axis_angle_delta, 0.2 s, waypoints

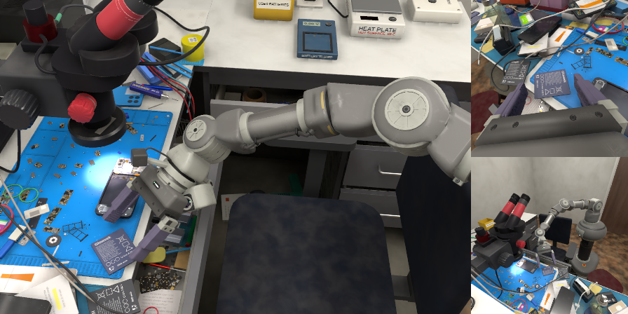R 666 356 36, 4 82 -57, 100 -5 0, 93. Camera 159 519 727, 55 -45 -71, -63 -78 0

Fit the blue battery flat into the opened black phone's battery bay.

position: 0.0 0.0 -1.0
